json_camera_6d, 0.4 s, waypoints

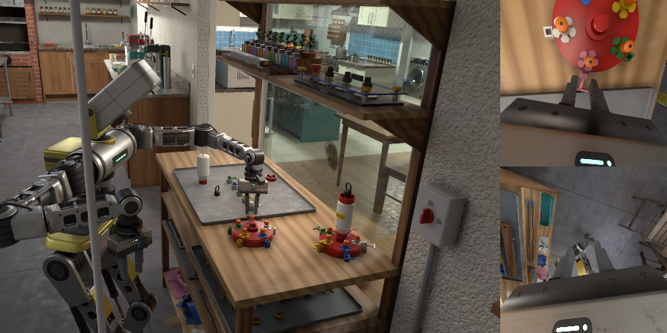R -324 288 1181, -5 94 35, -62 24 -74, 37. L 5 171 1659, -5 99 14, -99 -4 -12, 23. Base. Camera 796, 5 -94 -35
{"right": {"position": [-0.324, 0.288, 1.181], "rotation": [0.779, 0.255, -0.572, -0.624, 0.240, -0.743], "gripper": 0.037}, "left": {"position": [0.005, 0.171, 1.659], "rotation": [0.111, 0.143, -0.983, -0.992, -0.037, -0.118], "gripper": 0.023}, "base": [0.000, 0.000, 0.000]}

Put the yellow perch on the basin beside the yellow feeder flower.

{"right": {"position": [-0.325, 0.287, 1.181], "rotation": [0.779, 0.254, -0.573, -0.624, 0.241, -0.743], "gripper": 0.037}, "left": {"position": [0.000, 0.122, 1.702], "rotation": [0.587, 0.209, -0.782, -0.801, 0.005, -0.599], "gripper": 0.026}, "base": [0.000, 0.000, 0.000]}
